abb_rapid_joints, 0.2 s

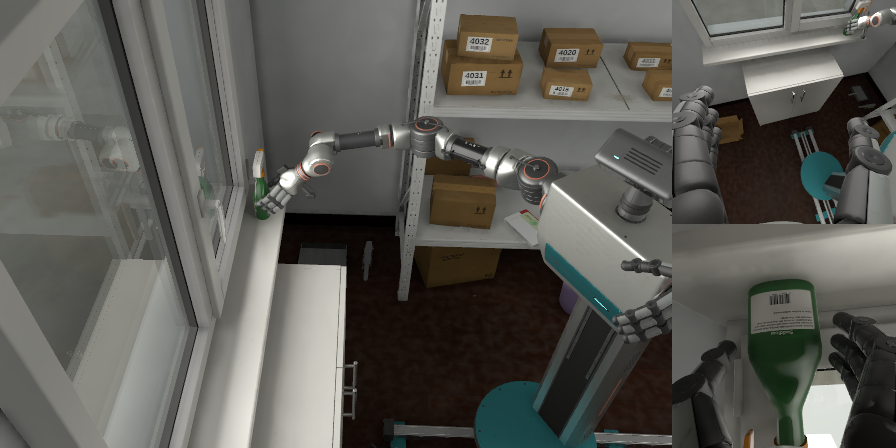R joints 65 75 -70 51 -102 36 103, 641 -818 1037, 62 -40 -67, 55 84 0, 96, tips 0 -59 146, 23 55 147, 0 55 147, -23 55 147. L joints 122 62 -55 103 -61 92 -78, 386 239 1531, 53 -59 -61, -75 -66 -1, 126, tips 0 76 145, 23 -74 147, 0 -74 147, -23 -74 147. Torso joints 771. Camera 1137 580 2341, -34 -63 -70, -88 47 0
T_ROB_R: MoveAbsJ [65.2,75.1,-70.1,50.7,-101.9,35.7,103.4], vmax, fine, tool0;
T_ROB_R: g_MoveTo 95.9;
T_ROB_R: Set_thumb [0.0,-58.8,145.5];
T_ROB_R: Set_index [23.0,54.9,146.7];
T_ROB_R: Set_middle [0.0,54.9,146.7];
T_ROB_R: Set_ring [-23.0,55.2,147.1];
T_ROB_L: MoveAbsJ [121.6,61.8,-54.7,102.7,-61.4,91.7,-78.3], vmax, fine, tool0;
T_ROB_L: g_MoveTo 126.1;
T_ROB_L: Set_thumb [0.0,75.8,144.9];
T_ROB_L: Set_index [23.0,-74.1,146.5];
T_ROB_L: Set_middle [0.0,-74.1,146.5];
T_ROB_L: Set_ring [-23.0,-74.1,146.5];
Set_torso [771.1];

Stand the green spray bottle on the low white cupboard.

T_ROB_R: MoveAbsJ [64.7,72.8,-69.7,46.7,-100.4,34.5,100.7], vmax, fine, tool0;
T_ROB_R: g_MoveTo 95.7;
T_ROB_R: Set_thumb [0.0,-57.6,145.1];
T_ROB_R: Set_index [23.0,55.4,146.3];
T_ROB_R: Set_middle [0.0,55.4,146.3];
T_ROB_R: Set_ring [-23.0,55.6,146.6];
